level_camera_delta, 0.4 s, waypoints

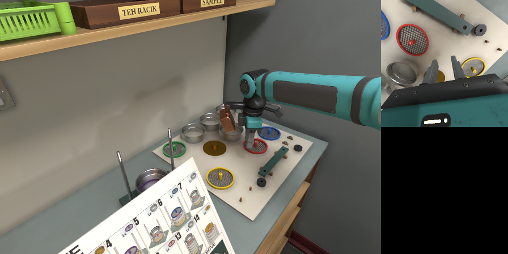R 198 499 639, 1 100 -1, -7 0 -100, 32. Base. Camera 1407, -2 56 83, 100 3 0

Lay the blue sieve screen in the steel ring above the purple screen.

R603535628501528501500 B500500500
